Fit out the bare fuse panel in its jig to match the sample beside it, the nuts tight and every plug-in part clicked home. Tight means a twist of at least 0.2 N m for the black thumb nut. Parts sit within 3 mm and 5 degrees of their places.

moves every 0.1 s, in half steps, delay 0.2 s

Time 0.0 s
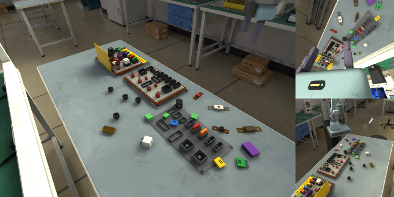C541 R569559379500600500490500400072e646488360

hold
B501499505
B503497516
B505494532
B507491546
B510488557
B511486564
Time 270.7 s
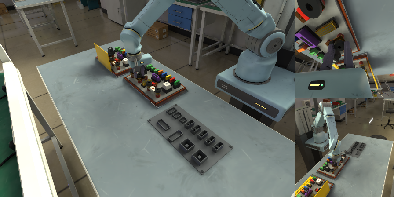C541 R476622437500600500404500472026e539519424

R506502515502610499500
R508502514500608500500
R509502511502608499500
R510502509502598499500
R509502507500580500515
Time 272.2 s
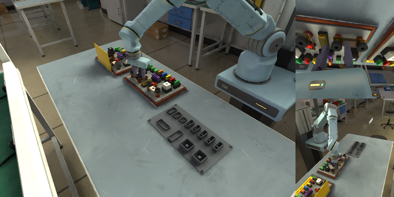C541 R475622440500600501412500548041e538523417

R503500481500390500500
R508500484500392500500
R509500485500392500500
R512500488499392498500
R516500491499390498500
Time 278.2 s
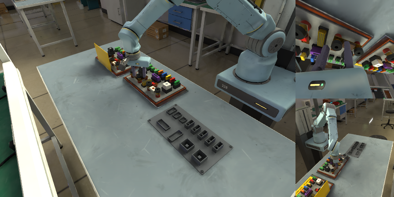C541 R475622439500600500402500519041e538522420

R511500485499388498500
R513500486499386498500
R514500487500384500500
R517500493500386500500
R518500497500386500500
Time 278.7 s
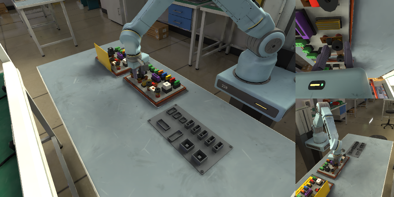C541 R477622434501600500439500421041e539518431

R520500500500386500500
R519500505500388500500
R516500508500386500500
R514500512499384498500
R511500515500388500500
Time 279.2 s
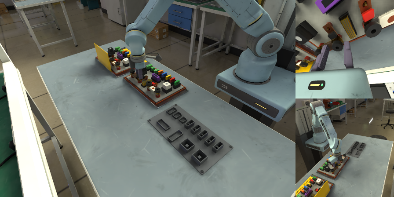C541 R481622434500600500542500409041e541516442

R508500518500388500500
R505500517500390500500
R501502517500392500500
R496500517500396500500
R492500516500402500500
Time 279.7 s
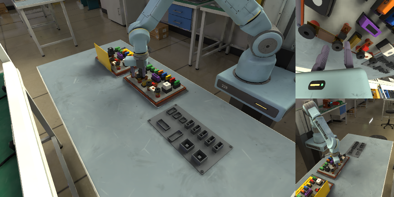C541 R484622438501600500600499495041e542516455

R489500511500410500500
R491500504499434498460e494518526
R490500498500468500500e493512514
R494502496
hold
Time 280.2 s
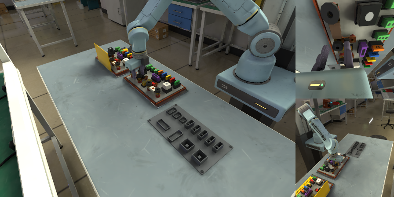C541 R482622441501600500569499573041e542520464

R499500498
hold
hold
hold
hold
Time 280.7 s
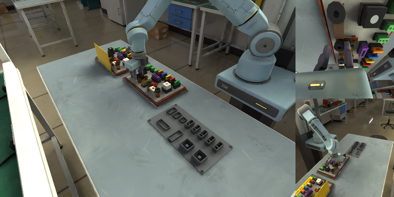C541 R481622441500600500566499575031e541521464

R501500497500534500500
R504500494500568500500
R505500491500590500500
R504500490500602500500
R502500488500608500500
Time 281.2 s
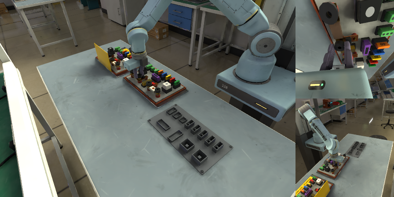C541 R482622440501600500583499556025e541520462

R499500487500610500500
R495500489500610500500
R494500490500612500500
R490500491500612500500
R489500494501612502500
